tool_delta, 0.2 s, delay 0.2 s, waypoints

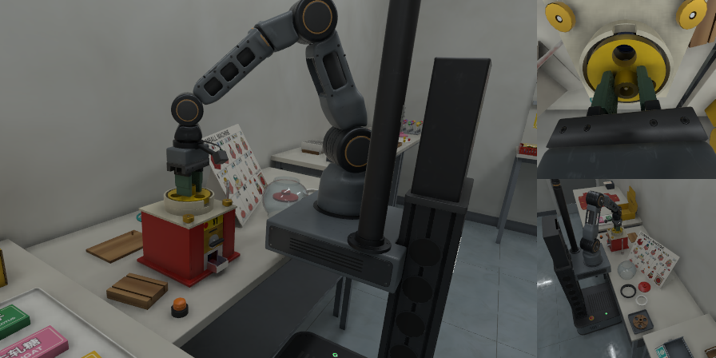R -176 270 796, 1 100 1, -41 1 -91, 29. Base. Camera 464, 2 29 96, 100 -5 0

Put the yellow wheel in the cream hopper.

R500500522500500500471 B500500500
